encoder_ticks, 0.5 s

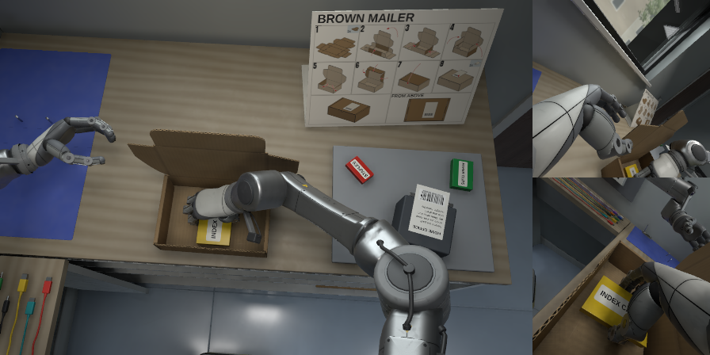R joints 66 30 -94 63 -53 35 110, 610 17 889, 0 0 -100, 1 100 0, 73, tips 11 6 134, 26 95 136, 7 95 135, -12 95 131. L joints 31 36 -8 66 117 -62 6, 715 249 1050, -16 -98 -14, -99 16 0, 42, tips 14 -22 134, 25 -80 135, 6 -80 135, -11 -80 131. Torso joints 873. Base. Camera 378 -117 1882, 33 2 -94, 6 -100 0
2799,2385,973,2764,1442,2450,3294,73,11,6,134,26,95,136,7,95,135,-12,95,131,2406,2463,1956,2799,3382,1343,2111,42,14,-22,134,25,-80,135,6,-80,135,-11,-80,131,873,0,0,2048

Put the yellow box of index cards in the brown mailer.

2788,2377,975,2749,1443,2448,3280,59,11,12,134,25,91,136,7,93,135,-12,94,131,2406,2463,1956,2799,3382,1342,2111,42,14,-22,134,25,-80,135,6,-80,135,-11,-81,131,873,0,0,2048
